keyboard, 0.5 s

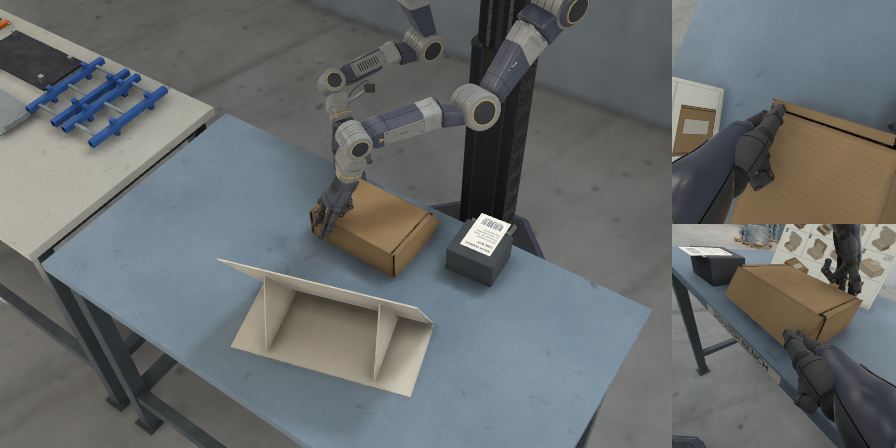R -19 1422 1519, 41 90 -12, -15 -7 -99, 0, tips 56 103 74, 35 143 97, 6 36 72, -17 145 98, -39 121 88. L -53 1347 1277, 42 90 13, 86 -44 26, 0, tips 57 -103 74, 24 -143 97, 6 -36 73, -17 -142 101, -40 -123 86. Base. Camera 2284, -5 74 67, 100 7 0

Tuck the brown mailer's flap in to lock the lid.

R> a18 f7 s19 q2 j4
